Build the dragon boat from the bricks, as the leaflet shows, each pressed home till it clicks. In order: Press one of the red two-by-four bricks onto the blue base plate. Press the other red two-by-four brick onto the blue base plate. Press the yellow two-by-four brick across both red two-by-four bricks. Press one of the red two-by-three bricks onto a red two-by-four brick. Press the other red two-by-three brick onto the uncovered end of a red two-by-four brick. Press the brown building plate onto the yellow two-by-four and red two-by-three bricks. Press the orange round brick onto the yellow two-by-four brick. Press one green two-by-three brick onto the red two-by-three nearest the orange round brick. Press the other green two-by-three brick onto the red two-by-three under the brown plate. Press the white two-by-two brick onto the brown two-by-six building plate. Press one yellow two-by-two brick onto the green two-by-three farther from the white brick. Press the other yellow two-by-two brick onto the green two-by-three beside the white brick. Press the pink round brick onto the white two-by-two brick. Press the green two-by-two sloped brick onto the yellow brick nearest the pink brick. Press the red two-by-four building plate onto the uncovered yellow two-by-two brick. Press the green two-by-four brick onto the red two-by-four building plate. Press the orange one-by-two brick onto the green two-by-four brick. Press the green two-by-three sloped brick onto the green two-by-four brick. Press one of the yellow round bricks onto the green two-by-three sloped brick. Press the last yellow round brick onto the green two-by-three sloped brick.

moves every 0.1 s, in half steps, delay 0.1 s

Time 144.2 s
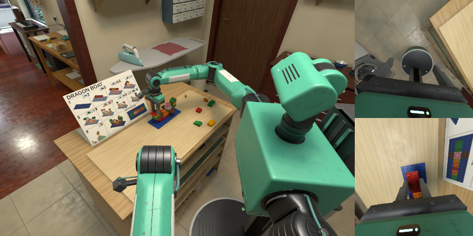C541 R472673465500600500422500563030e558623502 L492637308500600500498500600110e500604219

R505512503
R505516503
R505518503
R505516503
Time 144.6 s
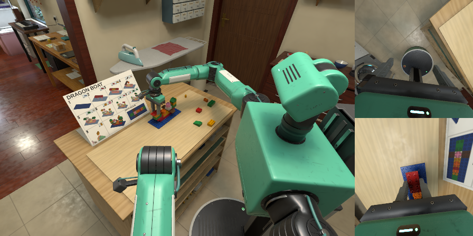C541 R473674465499600500422499563030e558623503 L492637308500600500498500600110e500604219

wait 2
R504508501
R502500498
R502498498
R502498498500500500514
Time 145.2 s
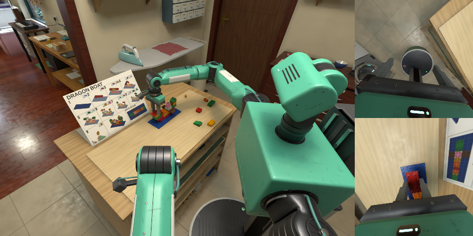C541 R473674466500600500422500563030e558623503 L492638308500600500498500600110e500604219

R502498498500500500513
hold
hold
R502494498
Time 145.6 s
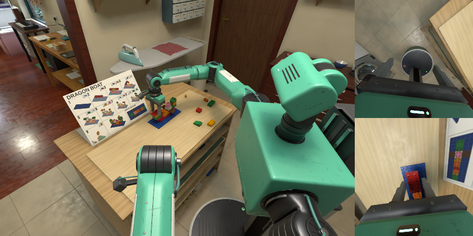C541 R473674466500600500422500563043e558623503 L492637308500600500499500600110e500604219

R504474499
R511452504
R539444520
R568450536500498500500
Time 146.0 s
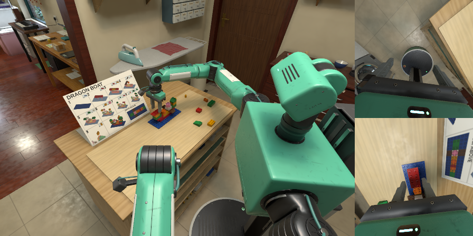C541 R475667466500600500422500563043e559622503 L492637308500600500498500600110e500604219

R585476545
R592500553
R594514551500498498500
R594520551
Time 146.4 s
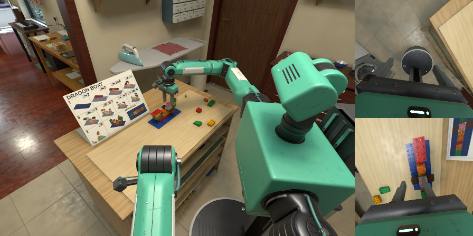C541 R493664477499600500421500562043e578620506 L492637308500600500498500600110e500604219

R592520551500498500500
R594520551
R592520549e601492485
R592520551500498500500e598496479
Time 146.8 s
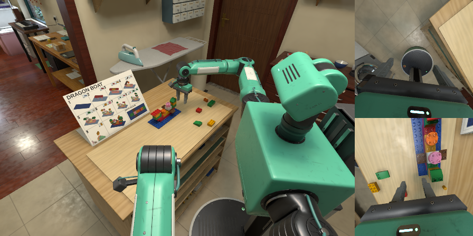C541 R514669489500600500421500561043e603617506 L492637308500600500498500600110e500604219

R592520551
R594520551
R592520549500498498500
R592518551e581494463
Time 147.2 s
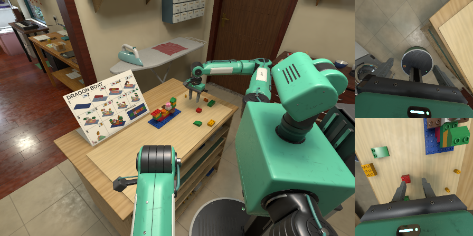C541 R534674501500600500420500560043e625615499 L492637308500600500498500600110e500604219

R592520551
R592520551
R592522551502498500500
R586524548e555496460
